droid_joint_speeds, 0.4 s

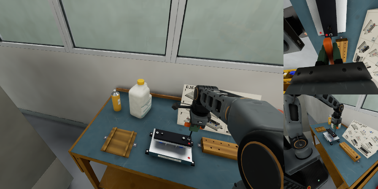R joints -1 5 110 0 65 95, 444 8 217, 0 0 -100, 100 -6 0, 15. Torso joints 424. Base. Camera 26 181 687, 79 14 -59, 17 -99 0

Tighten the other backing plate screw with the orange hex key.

[0.00, 0.01, -0.01, 0.01, 0.02, 2.04, 1.00, 0.000, 0.000, 0.000, 0.000]
